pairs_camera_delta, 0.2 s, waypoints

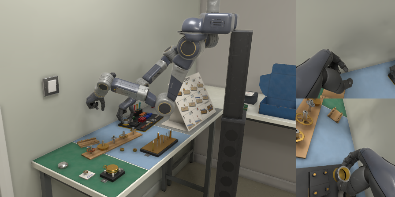R -135 131 1681, -1 96 30, -90 12 -42, 36, tips 15 20 124, 24 70 125, 6 72 125, -10 42 56, -22 41 51. L -260 52 1478, 17 75 63, 90 15 -42, 9, tips 15 -30 124, 15 -65 125, 6 -44 74, -10 -40 66, -21 -39 60. Base. Camera 666, 2 -95 -30

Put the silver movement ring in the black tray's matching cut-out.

R: position x=-1 y=+9 z=+2 rotation rx=+0.0 ry=-0.1 rz=+0.0 grip=-15 thumb thumb_x=+2 thumb_y=+13 thumb_z=-2 index index_x=-1 index_y=-8 index_z=-2 middle middle_x=+0 middle_y=-7 middle_z=-2 ring ring_x=+0 ring_y=+0 ring_z=+0 little little_x=+0 little_y=+0 little_z=+0 | L: position x=+0 y=+0 z=+0 grip=+1 thumb thumb_x=+0 thumb_y=+0 thumb_z=+0 index index_x=+0 index_y=+1 index_z=+0 middle middle_x=+0 middle_y=+0 middle_z=+0 ring ring_x=+0 ring_y=+0 ring_z=+0 little little_x=+0 little_y=+0 little_z=+0 | base forward=+0 left=+0 turn_left=+0.0
